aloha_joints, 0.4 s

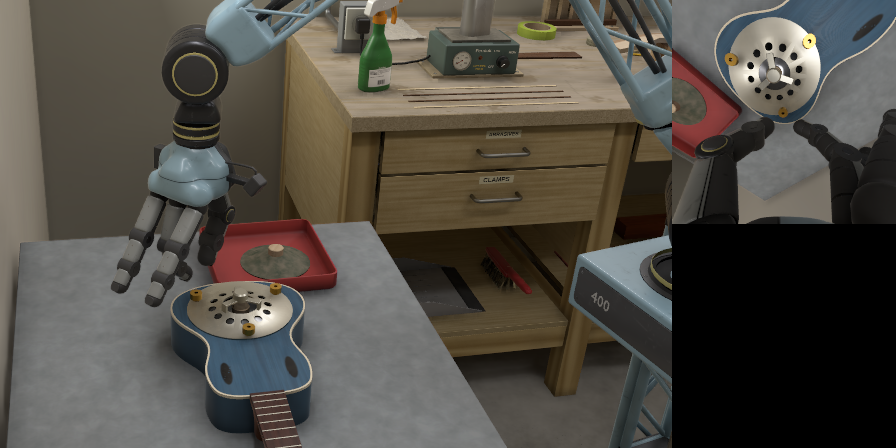R joints 42 33 15 99 -10 50 -56, 648 -343 126, 1 0 -100, 83 56 1, 25, tips 0 -25 175, 30 125 157, 0 23 178, -30 118 163. Torso joints 507. Camera 1017 730 780, -42 -78 -46, -89 45 7
[0.727, 0.569, 0.267, 1.722, -0.181, 0.868, -0.978, 0.16, 0.000, -0.025, 0.175, 0.030, 0.125, 0.157, 0.000, 0.023, 0.178, -0.030, 0.118, 0.163, 0.507]

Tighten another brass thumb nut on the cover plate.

[0.842, 0.600, 0.426, 1.719, -0.297, 0.884, -1.575, 0.16, 0.000, -0.025, 0.175, 0.030, 0.125, 0.157, 0.000, 0.023, 0.178, -0.030, 0.124, 0.158, 0.507]
